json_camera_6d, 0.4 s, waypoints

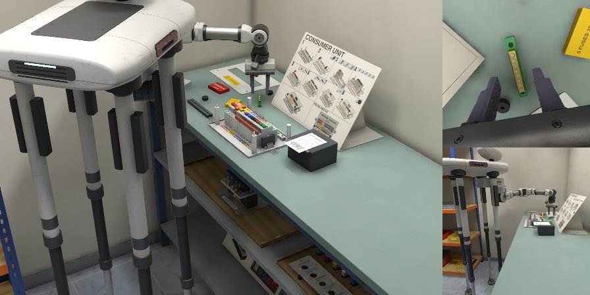R 149 -220 2435, 3 87 50, -100 1 5, 44. Base. Camera 1077, -3 -87 -50
{"arm": {"position": [0.149, -0.220, 2.435], "rotation": [-0.042, 0.499, -0.866, -0.999, 0.008, 0.052], "gripper": 0.044}, "base": [0.000, 0.000, 0.000]}

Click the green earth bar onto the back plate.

{"arm": {"position": [0.148, -0.197, 2.449], "rotation": [-0.044, 0.499, -0.865, -0.998, 0.007, 0.055], "gripper": 0.044}, "base": [0.000, 0.000, 0.000]}
